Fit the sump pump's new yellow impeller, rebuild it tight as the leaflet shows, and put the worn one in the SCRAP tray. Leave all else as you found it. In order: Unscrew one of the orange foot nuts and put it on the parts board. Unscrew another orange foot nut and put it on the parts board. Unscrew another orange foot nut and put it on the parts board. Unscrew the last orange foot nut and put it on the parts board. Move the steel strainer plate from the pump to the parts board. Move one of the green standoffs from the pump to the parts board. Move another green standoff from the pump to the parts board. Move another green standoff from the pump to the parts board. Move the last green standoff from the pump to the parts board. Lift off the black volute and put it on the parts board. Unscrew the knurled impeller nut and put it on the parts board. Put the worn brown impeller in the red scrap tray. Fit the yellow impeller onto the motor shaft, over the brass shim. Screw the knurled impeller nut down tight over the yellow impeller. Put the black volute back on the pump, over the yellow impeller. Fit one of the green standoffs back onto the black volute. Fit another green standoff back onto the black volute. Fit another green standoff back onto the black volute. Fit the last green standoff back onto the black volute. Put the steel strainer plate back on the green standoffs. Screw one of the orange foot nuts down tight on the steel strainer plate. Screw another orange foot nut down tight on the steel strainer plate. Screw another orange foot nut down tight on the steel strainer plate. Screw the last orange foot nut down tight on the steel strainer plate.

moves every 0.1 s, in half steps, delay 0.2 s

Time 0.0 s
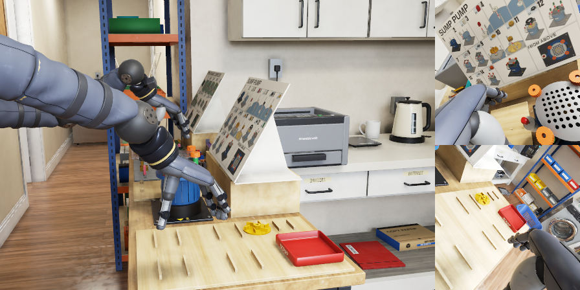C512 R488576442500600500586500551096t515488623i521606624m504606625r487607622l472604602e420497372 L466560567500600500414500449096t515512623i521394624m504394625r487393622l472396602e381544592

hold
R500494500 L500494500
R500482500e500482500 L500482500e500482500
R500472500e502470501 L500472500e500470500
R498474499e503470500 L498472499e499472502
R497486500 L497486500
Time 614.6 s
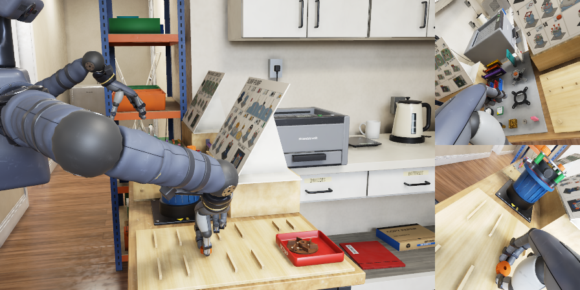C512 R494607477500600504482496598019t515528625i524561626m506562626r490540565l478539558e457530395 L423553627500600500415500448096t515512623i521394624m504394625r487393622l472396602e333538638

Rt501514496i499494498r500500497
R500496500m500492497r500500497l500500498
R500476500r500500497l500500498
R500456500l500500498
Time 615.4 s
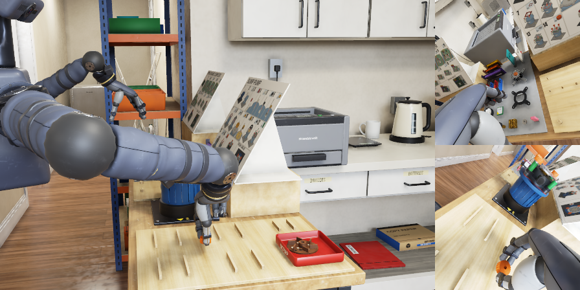C512 R494599477500600504481496598018t515529625i524561625m506562626r490541557l479541552e454531393 L423553627500600500415500448096t515512623i521394624m504394625r487393622l472396602e333538638

R498426514500448500500
R498404527499428502500
R495396546499412502500r500502499
R492398562499402502500
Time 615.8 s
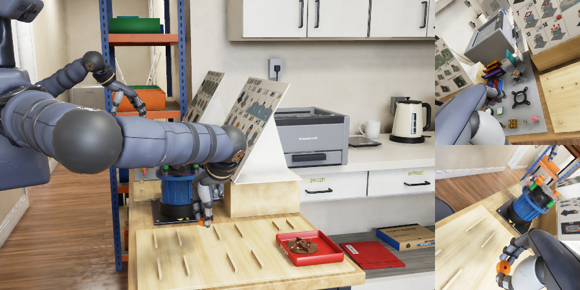C512 R494585479499600504452496588018t515529625i524561625m506562626r490542556l478542551e462526399 L423553627500600500415500448096t515512623i521394624m504394625r487393622l472396602e333538638

R489412578497400500500
R488430592498398499500e576440646
R486448601500398500500e562444662
R483458606499400502500e542452670
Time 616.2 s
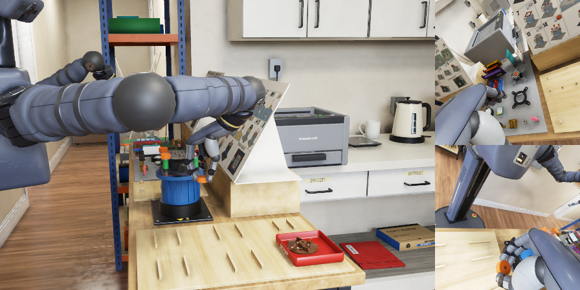C512 R492564493497600502406497533018t515529625i524561625m506562626r490543556l478542551e480513425 L423553627500600500415500448096t515512623i521394624m504394625r487393622l472396602e333538638

R483472609497404500500e524466670
R485482605500408500500e508478661
R486490588500426500500e490474633
R490494568500446500500e476460603
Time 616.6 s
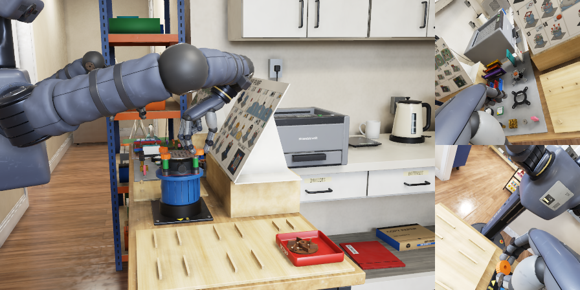C512 R490556516496600499409496460018t515529625i524561625m506562626r490543556l478542551e487505462 L423553627500600500415500448096t515512623i521394624m504394625r487393622l472396602e333538638

R494498545501464498500e476462572
R495500530501474498500e481476547
R497504531501472498500e480482548
R496508539500466500500e475482557
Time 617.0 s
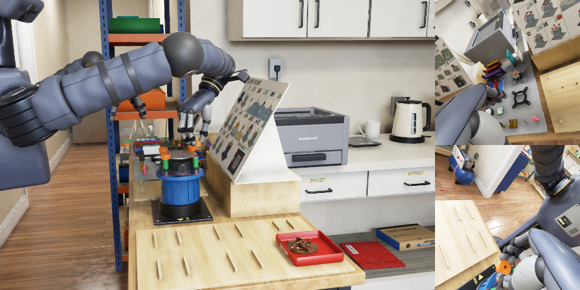C512 R488555530497600497430496429018t515529625i524561625m506562626r490543556l478542551e482499479 L423553627500600500415500448096t515512623i521394624m504394625r487393622l472396602e333538638

R494516535498464499500e480492548
R495522522498466499500e490504531
R498522509501474498500e498510514
R502516501503484500500e503510503
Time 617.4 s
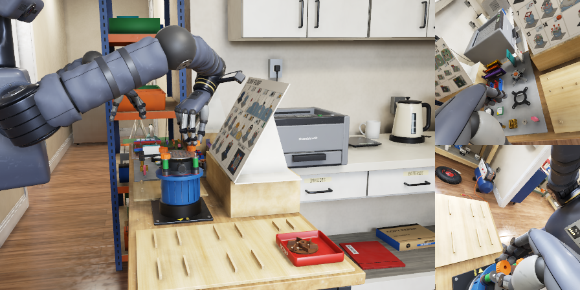C512 R487559537498600496453495412018t515529625i524561625m506562626r490543556l478542551e479497489 L423553627500600500415500448096t515512623i521394624m504394625r487393622l472396602e333538638

R501508498
R498502499500498500500
Rm500491496
hold
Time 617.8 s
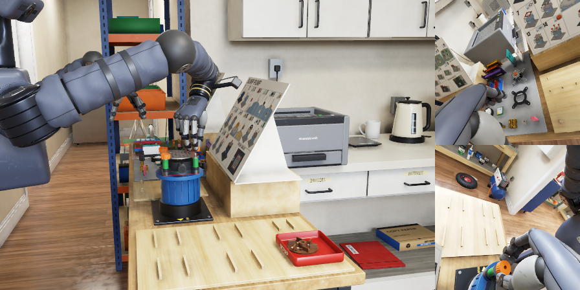C512 R487561537498600497460497409018t515529625i524561625m506562626r490543556l478542551e479498490 L423553627500600500415500448096t515512623i521394624m504394625r487393622l472396602e333538638

hold
R501502498
R501504498500500503500
R501508498
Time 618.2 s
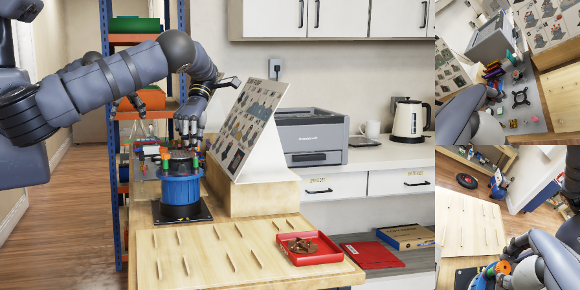C512 R487561537498600497460496408018t515529625i524561625m507562626r490543556l478542551e479498490 L423553627500600500415500448096t515512623i521394624m504394625r487393622l472396602e333538638

R501508498
R498508499
R498506499
R500506500
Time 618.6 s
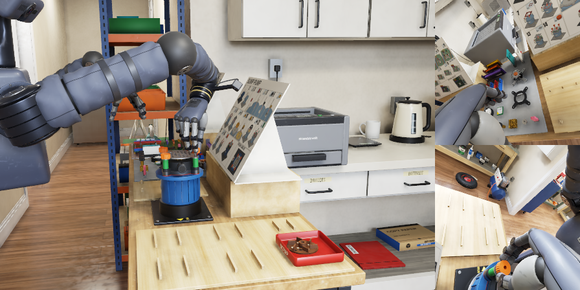C512 R487562537497600497460496408018t515529625i524561625m507562626r490543556l478542551e480500490 L423553627500600500415500448096t515512623i521394624m504394625r487393622l472396602e333538638

R500506500
R500504500
hold
hold
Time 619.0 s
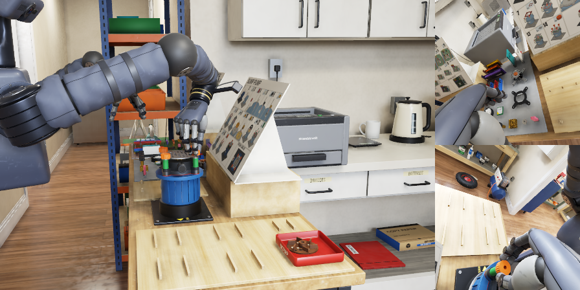C512 R487564537497600497460496408018t516529625i524561625m507562626r490543556l478542551e480500490 L423553627500600500415500448096t515512623i521394624m504394625r487393622l472396602e333538638

R500502500500546500500
R499502502500592500500e513510472
R499502502500608500500
R499502502500608500500
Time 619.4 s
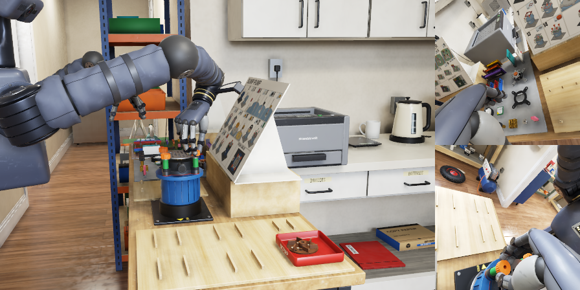C512 R487564537497600498432496427018t516529624i524561625m507562626r490543556l478542551e481502487 L423553627500600500415500448096t515512623i521394624m504394625r487393622l472396602e333538638

R499502502500608500500e530528412
R499502502500608500500e531544395
R500502500502608501500e523542386
R500502500502610501500
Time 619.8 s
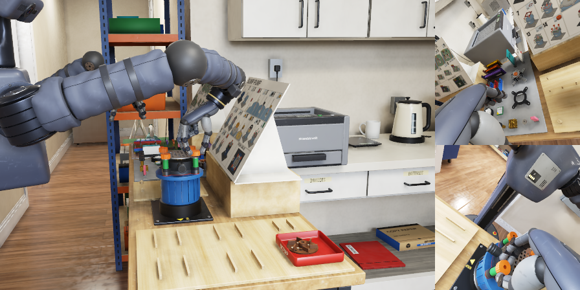C512 R487564537497600500401497511018t516529624i524561625m507562625r490543556l478542551e487507469 L423553627500600500415500448096t515512623i521394624m504394625r487393622l472396602e333538638

R500502500500610500500
R500502500500608500500e480478399
R500502500500604500500
R500502500501600498500e469452434
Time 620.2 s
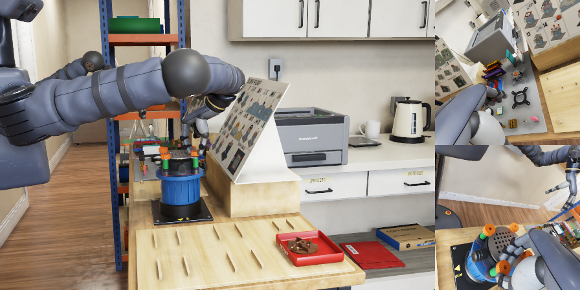C512 R487564537498600502433497574018t516529624i524561625m507562625r490543556l478542551e486507446 L423553627500600500415500448096t515512623i521394624m504394625r487393622l472396602e333538638

R500500500503588500500
R500502500502574501500e465428486
R500502500500568500500
R500502500500562500500
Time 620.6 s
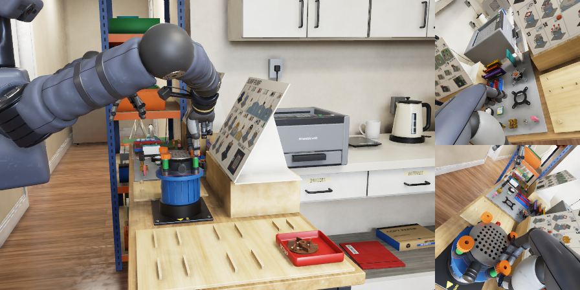C512 R487564537500600504493496600018t515529624i524561625m507562625r490543556l478542551e479495437 L423553627500600500415500448096t515512623i521394624m504394625r487393622l472396602e332538638

R500502500500552500500e459422536
R500502500500546500500e475456526
R500502500500544500500e488478521
R500502500499544502500e498494514
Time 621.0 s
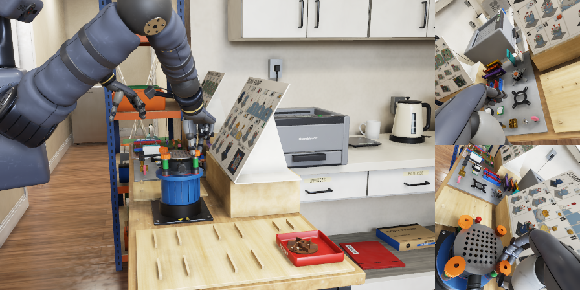C512 R487564537501600504534496594018t514529624i524561625m507562625r490543556l478542551e470479443 L423553627500600500415500448096t515512623i521394624m504394625r487393622l472396602e333538638

R498502499497554500500e515514513
R500502500498574499500e532532522
R500502500501590498500e539542544
R500502500500600500500t503513497m499489496e529528574
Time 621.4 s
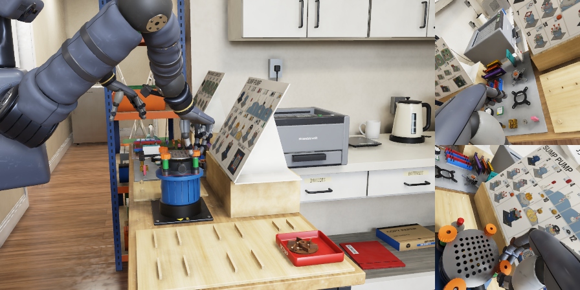C512 R487564538503600502570496572018t514529624i524561625m507563626r490543556l478542551e473481446 L423553627500600500415500448096t515512623i521394624m504394625r487393622l472396602e333538638

R500502500499608502500
R499502502497610500500
R499502502497610500500e483490616
R497502500497610500500
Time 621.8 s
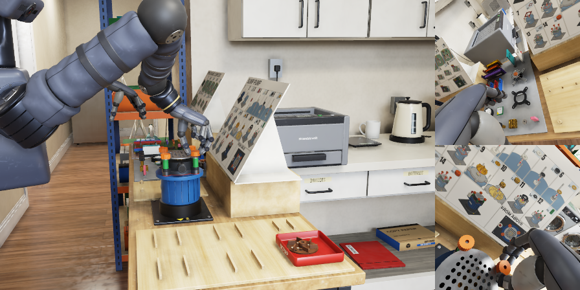C512 R487564537504600501600496501018t516529625i524561625m507562625r490543556l478542551e476482465 L423553627500600500415500448096t515512623i521394624m504394625r487393622l472396602e333538638

R497502500497610500500
R499502502499610502500e490520580
R499502502499610502500
R497502500499610502500
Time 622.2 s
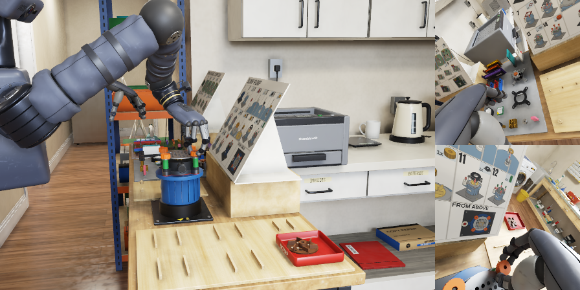C512 R487564537503600498568496427018t515528625i524561625m507562625r490543556l478542551e473484485 L423553627500600500415500448096t515512623i521394624m504394625r487393622l472396602e333538638

R497502503500600503500e499526538
R497502503500560503500
hold
hold
